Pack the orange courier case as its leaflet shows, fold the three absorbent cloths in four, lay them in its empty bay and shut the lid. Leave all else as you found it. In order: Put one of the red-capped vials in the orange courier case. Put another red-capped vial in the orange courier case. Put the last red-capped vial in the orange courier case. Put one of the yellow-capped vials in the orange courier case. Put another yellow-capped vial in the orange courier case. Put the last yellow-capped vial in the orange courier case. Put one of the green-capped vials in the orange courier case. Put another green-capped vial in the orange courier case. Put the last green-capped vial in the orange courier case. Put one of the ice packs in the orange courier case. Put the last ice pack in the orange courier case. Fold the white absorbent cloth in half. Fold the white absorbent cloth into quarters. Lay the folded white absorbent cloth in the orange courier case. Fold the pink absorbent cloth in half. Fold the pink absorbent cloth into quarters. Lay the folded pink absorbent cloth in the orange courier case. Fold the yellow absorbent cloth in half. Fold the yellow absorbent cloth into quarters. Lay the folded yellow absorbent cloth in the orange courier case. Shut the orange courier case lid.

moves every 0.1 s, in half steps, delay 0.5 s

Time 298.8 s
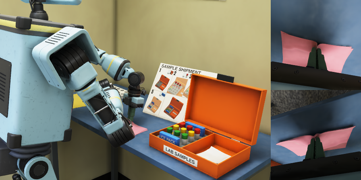C516 R477649615529593524437500578002e484623533 L494650628488599491563500423002e432565654

R500444500e537468524 L498442502500496502500
R500448500500498502500e563444526 L500446500
R502458500498498502500e561442522 L500456498500498500500
R502466498e543454517 L500464500500498500500
R498482498e524476507 L498480502
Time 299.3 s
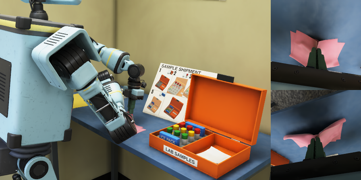C516 R477637615529593524436500576002e488620537 L494638628489599490564500423002e431558657

R500496500500500500500
hold
hold
hold
hold
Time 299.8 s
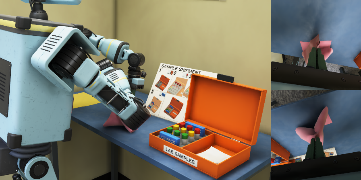C516 R478626614528593524434500576002e500608542 L493627628488599490566500424002e430551659

hold
R498500502
hold
hold
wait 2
L498486498
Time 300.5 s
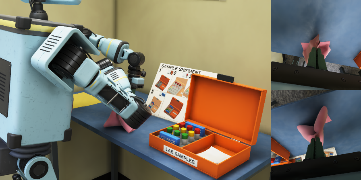C516 R478626615528593524434500576002e500608543 L493627628488599490566500425002e430551659

L494472494e496476506
L490460493e494468508
L487456489e491470510
R500500500 L485454489e490468507
L485458489
L487462489
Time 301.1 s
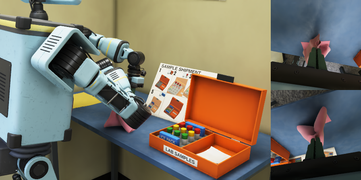C516 R478626615528593524434500576002e500608543 L493624628488599490566500425002e430549660

L489472489
L494482496
hold
L502496502
hold
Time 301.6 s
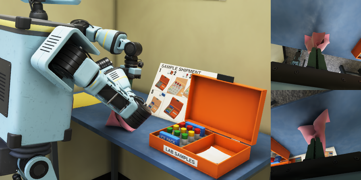C516 R478626615529593524434500576002e500608543 L488612624488599490566500424002e427541662

hold
hold
hold
hold
R498506498498500502514
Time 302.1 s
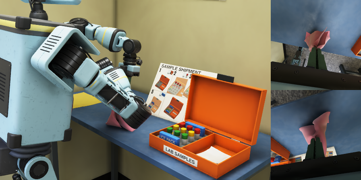C516 R478626615529593525435500576002e500608543 L488611624488599490566500425002e426540662

hold
hold
hold
R500498500500500500504
R498488498e516484503
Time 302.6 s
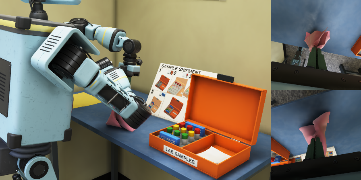C516 R478626615529593524434500576007e500608543 L488610624488599490566500425002e426540662

R494478494502498500522e528468506
R499478488500496500500e528468500
R503484482500492500500e527474490
R513490477500484500500e536468470
R522494471498476502500e545458453
